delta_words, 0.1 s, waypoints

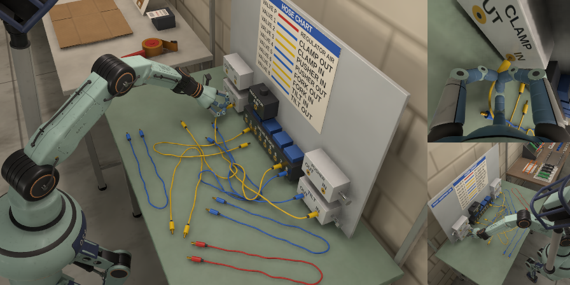R 44 1070 1306, 72 68 16, 52 -37 -77, 2, tips 0 -10 132, 6 3 129, -7 7 133. Base. Camera 1105, 0 70 72, 100 0 0

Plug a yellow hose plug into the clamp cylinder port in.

R right 1 down 1 near 1 ccw 1 close 2t500506496i498498499m507494494 B500500500
